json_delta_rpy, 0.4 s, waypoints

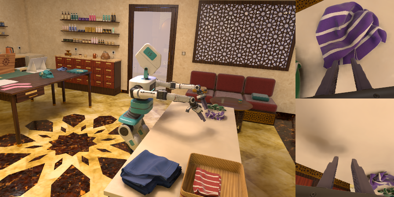R 673 -62 92, 49 37 -79, -60 80 1, 34. L 679 392 52, 49 -21 -84, -39 -92 0, 33. Base. Camera 728 -2003 857, -29 91 -30, 95 31 5

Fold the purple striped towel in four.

{"right": {"position": {"x": 25.4, "y": 20.8, "z": -10.6}, "rotation": {"roll": 0.0, "pitch": -0.2, "yaw": -5.5}}, "left": {"position": {"x": 0.0, "y": 1.7, "z": -3.1}, "rotation": {"roll": 0.0, "pitch": -0.3, "yaw": -2.2}}, "base": {"forward": 0.1, "left": -0.1, "turn_left": 0.0}}
